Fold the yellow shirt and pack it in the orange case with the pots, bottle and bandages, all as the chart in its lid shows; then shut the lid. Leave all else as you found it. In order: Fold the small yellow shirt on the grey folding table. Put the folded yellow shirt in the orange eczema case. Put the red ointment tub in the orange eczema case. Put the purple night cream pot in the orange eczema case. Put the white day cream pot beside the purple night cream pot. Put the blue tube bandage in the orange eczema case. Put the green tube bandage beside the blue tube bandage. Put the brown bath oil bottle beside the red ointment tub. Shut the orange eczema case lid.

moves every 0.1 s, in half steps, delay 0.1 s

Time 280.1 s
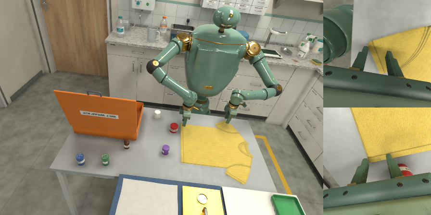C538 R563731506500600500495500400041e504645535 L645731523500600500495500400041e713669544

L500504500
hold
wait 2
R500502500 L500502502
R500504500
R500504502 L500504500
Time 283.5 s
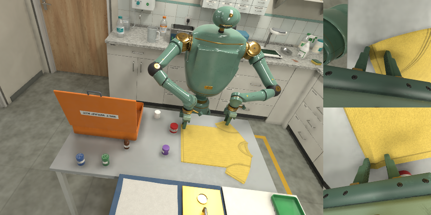C538 R564736506500600499495499400034e506649535 L645735523500600500495500400034e712670546

R500504502502500500494 L500504502502500500494
hold
R500506502500500500493 L502504500500500500493
hold
R500504502500500500493 L500504502500500500493
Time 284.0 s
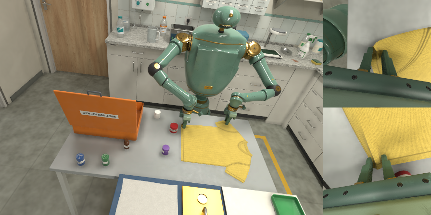C538 R564736506500600499495499400022e506649535 L645735523500600500495500400022e713670546

hold
R498504502502500500494 L500504502502500498494
hold
L500504500500500500495
R500506502500500500495
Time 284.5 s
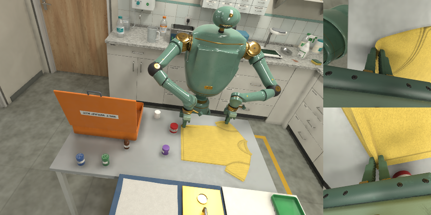C538 R564736506500600500495500400009e506649535 L645735523501600500495500400004e712670545

hold
R500504502
hold
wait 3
R500502502 L502492498
R500496502 L502478494
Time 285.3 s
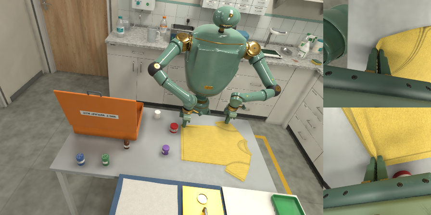C538 R564736506500600499495499400004e506649535 L645735523500600500495500400004e712670546

R500488500 L502458490
R500478500502500500490 L501442488
R502470502 L501434486
R502468502 L501434486
R502466500 L501434488
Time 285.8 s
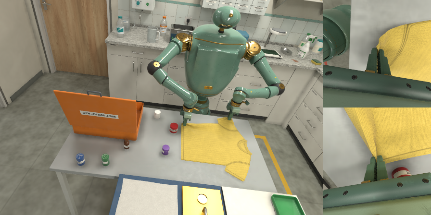C538 R564731506500600500495500400003e505646535 L645721520500600500495500400004e714664541

R500464502 L501434488
R500460506 L501434488
R502456508 L501434486
R502452510 L501434486
R503450512 L501434488
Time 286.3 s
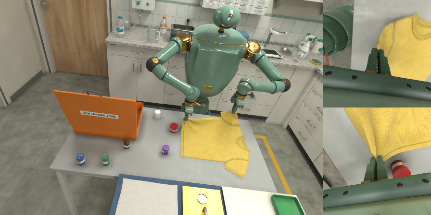C538 R565720507500600500495500400003e503640535 L645703516500600500495500400004e715653535

R503446514500498500500 L502432492
R503444516 L502434494
R503444516 L502434498e501458486
R503442516 L500434500e499458486
R503440516 L500434502498500500500e499454488
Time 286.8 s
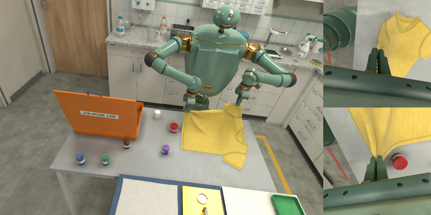C538 R566705511500600500495500400003e500633535 L646685514500600500495500400004e716641530

R503438518 L500434504494500500500e502450492
R503436518 L502432506492500500500e504448496
R503434520 L502432508492500498500e502448496
R503432522 L502434508492500498500
R501434522 L502434508490500500500
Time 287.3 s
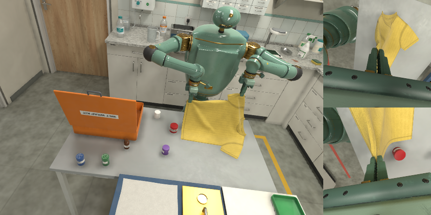C538 R566688515500600500495500400003e498623536 L646666515500600493495493400004e716627528

R501434522 L504434510488500501500
R503432524 L505434512488500501500
R503434524 L503436512490500500500
R503436526 L503436512488500501500
R503438526 L503436514488500501500
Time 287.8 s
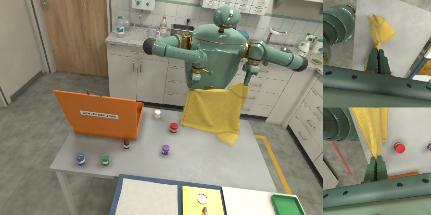C538 R567670521500600500495500400003e496614538 L647648518499598482495482402004e718612530

R503440528 L503438518488500501500
R503442530 L503440522488500501500e501454516
R501442532 L503440526486500501500e499454518
R501442534 L501440530486500501500e499450522
R502444536 L501442534486500501500e499448526
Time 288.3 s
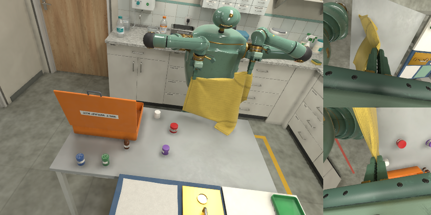C538 R568653529500600500495500400003e496605540 L648632524498595470495470405004e718599534

R502444536 L504442538484500501500e499446532
R504446536 L504444538484500501500
R503460530 L501458532488500501500
R501474520 L501472520492500500500e503466530
R498488508 L500486508496500500500
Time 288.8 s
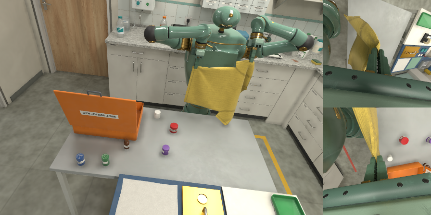C538 R568641537500600500495500400003e497597543 L648619533498591458495458409004e718585542

R500496502
hold
hold
hold
hold
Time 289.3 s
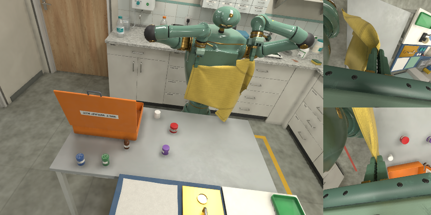C538 R568639538500600501495501400003e497596543 L648617534497590457495457410004e719583545

hold
hold
hold
hold
hold
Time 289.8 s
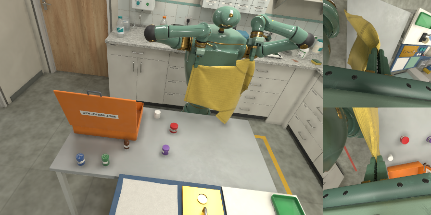C538 R568639538500600501495501400003e497596543 L648617534497590457495457410004e719583545

hold
hold
hold
hold
hold
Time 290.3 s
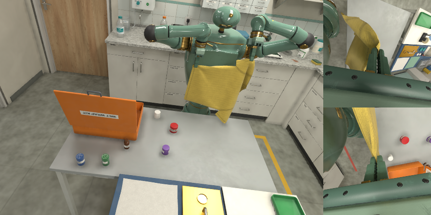C538 R568639538500600501495501400003e497596543 L648617534497590457495457410004e719583545

hold
hold
hold
hold
hold
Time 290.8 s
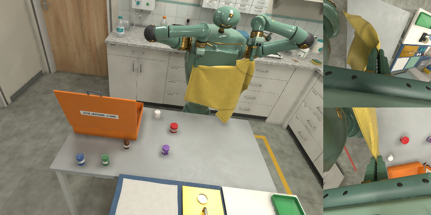C538 R568639538500600501495501400003e497596543 L648617534497590457495457410004e719583545

hold
hold
hold
hold
hold
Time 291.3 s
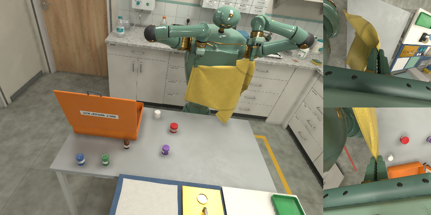C538 R568639538500600501495501400003e497596543 L648617534497590457495457410004e719583545

hold
hold
hold
hold
hold
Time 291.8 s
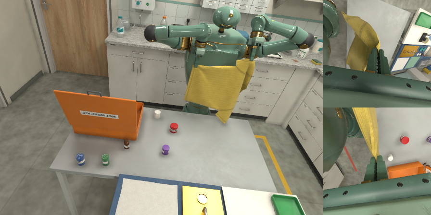C538 R568639538500600501495501400003e497596543 L648617534497590457495457410004e719583545

hold
hold
hold
hold
hold
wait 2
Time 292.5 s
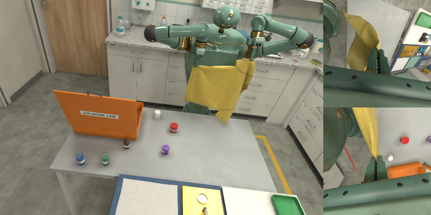C538 R568639538500600501495501400003e497596543 L648617534497590457495457410004e719583545

hold
R500494502 L500496502498500500500
R500490502 L500492500496500500500
R500484502 L500486500494500500500
R500480502 L502480500492500500500e503486518
R498478502 L502478502492500500500e503482522
R498476504 L500478502492500500500e501484518
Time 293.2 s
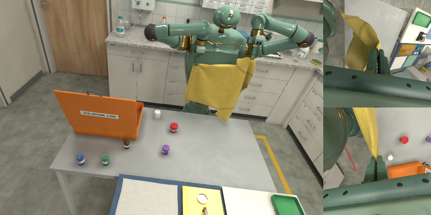C538 R568636538500600500495500400003e497595544 L648614534497588453495453412004e719581547

R500476504 L500480500492500500500e501488514
R500478502 L500480500494500500500e501490512
R500482500 L502484500494500500500e500492510
R500488500 L502488500e500494508
hold
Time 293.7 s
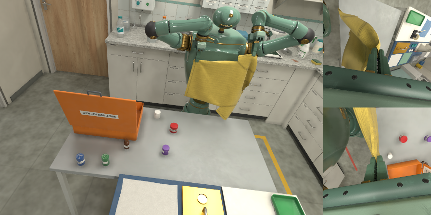C538 R568630538500600500495500400003e498592545 L648609534497585448495448415004e719578551

hold
hold
hold
hold
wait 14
R500510502 L500510502502500500500
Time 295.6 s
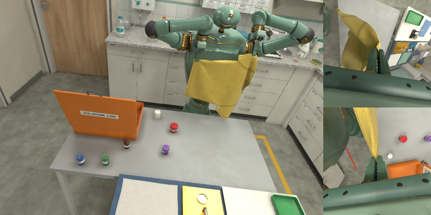C538 R568630538500600500495501400003e498591545 L648609534497585447495447415004e720577551

R500522502 L500524502506500500500
R498536500498500500500 L500536502510500500500
R498542496 L500544500512500499500
R499536484498500500500 L499538486510500500500
R499524468496500500500 L499526470
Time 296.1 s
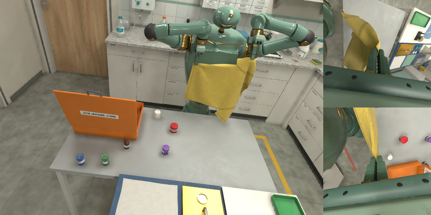C538 R568637538500600500495500400003e497595544 L648616534498588453495453412004e720580548

R498518454496500500500 L498518454502500500500
R498516444494500500500 L496516446502500500500
R498518444494500500500 L496520446
R496520450492500500500 L496522450500500500500
R496522452492500500500 L498522454502500500500
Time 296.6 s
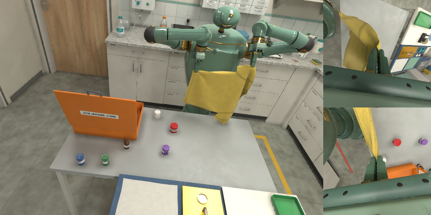C538 R568642527500600497495497400003e497598542 L648622523498590457495457410004e719588541

R498522454492500500500 L498524456e495536474
R498524454492500500500 L496526458502500500500
R498526456492500500500 L496526458502500500500
R498528458494500500500 L498528460
R498530460494500500500 L498530460500500500500
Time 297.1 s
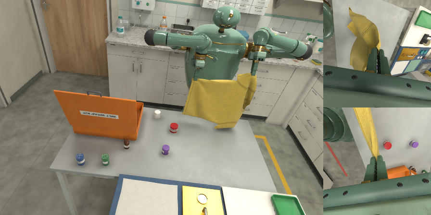C538 R567650513499599490495490401003e498602540 L647629509498591459495459409004e718597535

R498530460492500500500 L498530460502500500500
R498532460492500500500 L496532462
R498532462492500500500 L496534464
R498534464494500500500 L496534464500500502500
R498536464494500500500 L498536464
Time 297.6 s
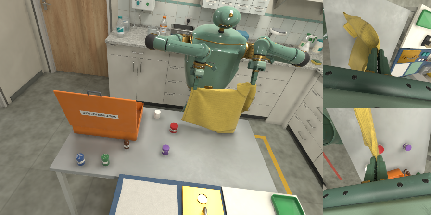C538 R566659502499599484495484401003e499606537 L647638498499592461495461408004e716606530

R496538464494500500500 L498536464500500500500
R496538464492500500500 L497538466e491542486
R499538466492500500500 L497540468500500500500
R499540468494500500500 L499540468
R499540470494500500500 L499540470500500500500
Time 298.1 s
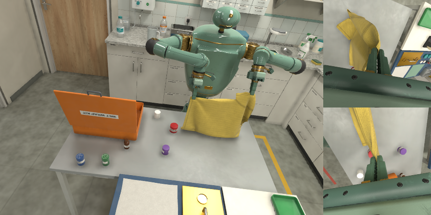C538 R565670492498598479495479402003e501612535 L646649488498592462495462408004e714616527

R499532476 L499532478
R499522486496500498500 L497520486
R500510494 L500508494
R500502500498500500500 L500502500
R500498502
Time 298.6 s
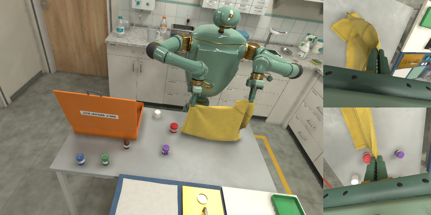C538 R565678486499597476495476403003e502617533 L646657482499593462495462408004e713623526

hold
hold
hold
hold
L500496502
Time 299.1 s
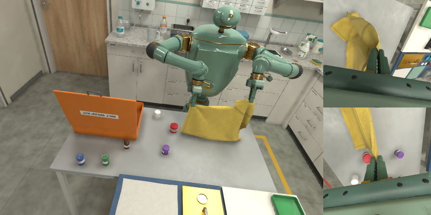C538 R565677486499597476495475403003e502617533 L646657482499592462495462408004e713623526

hold
hold
R500498502
hold
R500498500
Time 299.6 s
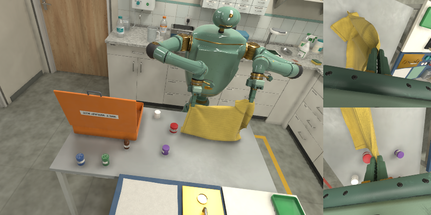C538 R565677487499597476495475403003e502617533 L646656482499593462495462408004e713622526

R500498500
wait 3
R500504496498500500500 L502504494
R499510488 L501508486
R499518478496500500500 L499516474498500502500
R501524470492500500500 L498522464496500502500
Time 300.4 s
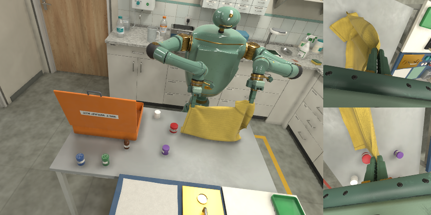C538 R565678485499597475495475403003e502617533 L646657481499593462495462408004e713623525

R501526466490500500500 L498524462496500500500
R499526466492500500500 L498522462494500500500
R499526468492500500500 L498524462
R501526468490500500500 L500526462496500502500
R501526466490500500500 L500526464494500502500
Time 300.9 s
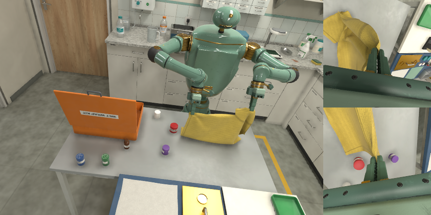C538 R565686476498595469495469405003e505622531 L645664470498592460495460409004e710630524

R499526466490500500500 L498526464494500500500
R499528468492500500500 L498526464
R499528466490500500500 L498528464496500500500
R499528466490500500500 L498528464494500500500
R499526468490500500500 L499528466494500500500
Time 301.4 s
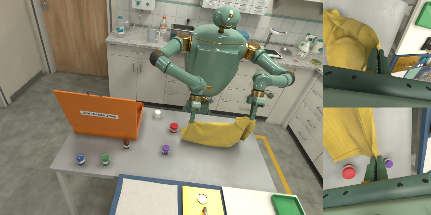C538 R565694467498592461496461408003e508628529 L645672460498590457496457410004e706636523

R499526468490500500500 L499530468
R499526468490500500500 L499530468496500500500
R501520476492500500500 L499522474
R499512484 L499514484496500502500
R500504492
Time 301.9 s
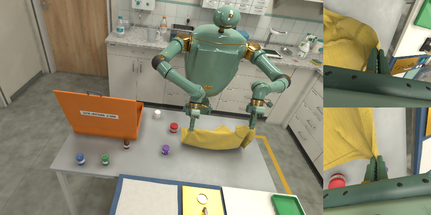C538 R565701458497589454496454411003e512633527 L645680451498589454495454411004e702641522

R500500500498500500500 L502500500
hold
hold
R500498500
hold
hold
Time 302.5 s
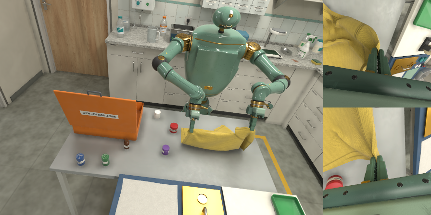C538 R565702457497588453496453412003e512634527 L645681450497588453496453412004e702642522

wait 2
B501500500
B504500500
B508500500
B512500500
B516500500
